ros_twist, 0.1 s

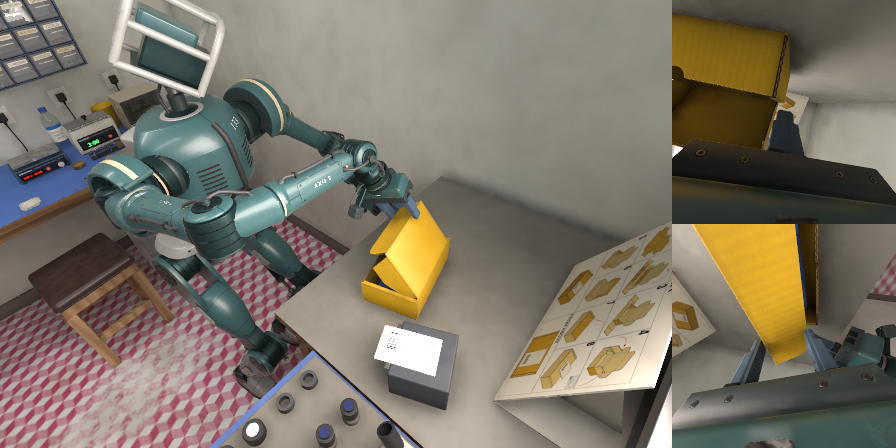R 537 97 169, 30 35 -88, -95 6 -31, 55. L 532 176 90, 90 -18 -40, 20 98 0, 0. Base. Camera 784 -533 729, -44 62 -65, 87 48 -12

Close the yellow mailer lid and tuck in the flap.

right_twist: {linear: {x: 0.000, y: 0.000, z: 0.000}, angular: {x: 0.00, y: 0.00, z: 0.00}}
right_gripper: {position: 0.055}
left_twist: {linear: {x: 0.024, y: -0.021, z: -0.054}, angular: {x: 0.01, y: 0.00, z: -0.04}}
left_gripper: {position: 0.000}
cmd_vel: {linear: {x: 0.000, y: 0.000}, angular: {z: 0.00}}
